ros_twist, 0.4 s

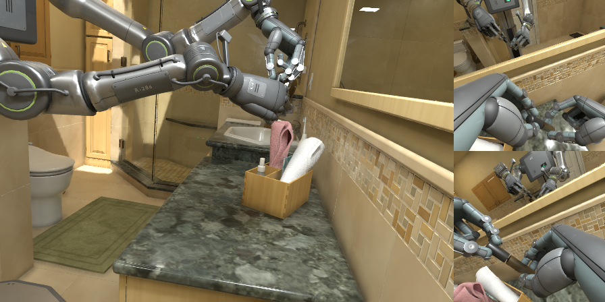R 844 87 383, 16 88 -44, 98 -18 -1, 12, tips 18 40 148, 28 70 149, 7 70 149, -12 51 66, -26 50 60. L 853 129 463, -11 -37 -92, -99 3 10, 10, tips 18 -40 148, 28 -67 149, 7 -69 149, -11 -48 73, -25 -48 66. Camera 831 -727 453, -11 97 -23, 99 13 10

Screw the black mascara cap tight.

right_twist: {linear: {x: 0.000, y: 0.001, z: 0.000}, angular: {x: 0.00, y: 0.00, z: 0.00}}
right_gripper: {position: 0.000}
right_thumb: {thumb_x: 0.000, thumb_y: 0.000, thumb_z: 0.000}
right_index: {index_x: 0.000, index_y: 0.000, index_z: 0.000}
right_middle: {middle_x: 0.000, middle_y: 0.000, middle_z: 0.000}
right_ring: {ring_x: 0.000, ring_y: 0.000, ring_z: 0.000}
right_little: {little_x: 0.000, little_y: 0.000, little_z: 0.000}
left_twist: {linear: {x: 0.001, y: 0.001, z: -0.002}, angular: {x: -0.13, y: -0.51, z: -1.21}}
left_gripper: {position: 0.000}
left_thumb: {thumb_x: 0.000, thumb_y: 0.000, thumb_z: 0.000}
left_index: {index_x: 0.000, index_y: 0.000, index_z: 0.000}
left_middle: {middle_x: 0.000, middle_y: 0.000, middle_z: 0.000}
left_ring: {ring_x: -0.001, ring_y: -0.003, ring_z: -0.009}
left_little: {little_x: -0.002, little_y: -0.001, little_z: -0.008}
